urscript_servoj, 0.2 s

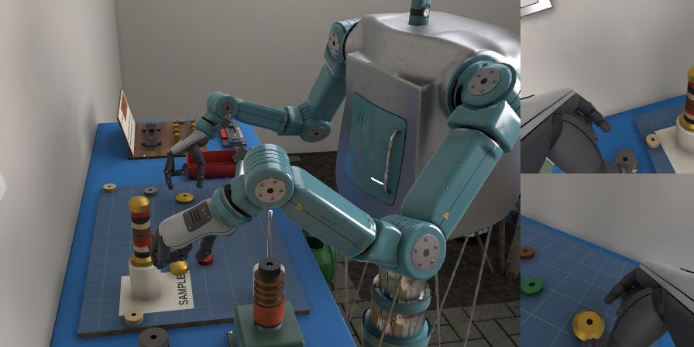R joints 1 31 9 113 42 -68 26, 457 -325 51, 10 41 -91, 97 -23 0, 36, tips 15 12 124, 15 82 125, 6 44 74. L joints 47 16 -7 89 36 -87 22, 605 203 188, 0 -42 -91, -100 -1 0, 31, tips 15 -15 124, 16 -78 125, 6 -43 74. Torso joints 355. Base. Camera 784 953 696, -35 -84 -42, -93 38 1
servoj([0.0232, 0.5351, 0.1656, 1.9753, 0.7283, -1.1834, 0.4565]) # right
rq_move(159) # right
set_thumb([0.015, 0.012, 0.124]) # right
set_index([0.015, 0.082, 0.125]) # right
set_middle([0.006, 0.044, 0.074]) # right
servoj([0.8160, 0.2878, -0.1253, 1.5587, 0.6280, -1.5159, 0.3827]) # left
rq_move(172) # left
set_thumb([0.015, -0.015, 0.124]) # left
set_index([0.016, -0.078, 0.125]) # left
set_middle([0.006, -0.043, 0.074]) # left
set_torso([0.355])
set_base([0.000, 0.000, 0.0000])

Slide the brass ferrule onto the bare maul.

servoj([0.0290, 0.5108, 0.1371, 1.9465, 0.6987, -1.1542, 0.4489]) # right
rq_move(168) # right
set_thumb([0.015, 0.016, 0.124]) # right
set_index([0.015, 0.079, 0.125]) # right
servoj([0.8156, 0.2872, -0.1252, 1.5561, 0.6281, -1.5142, 0.3812]) # left
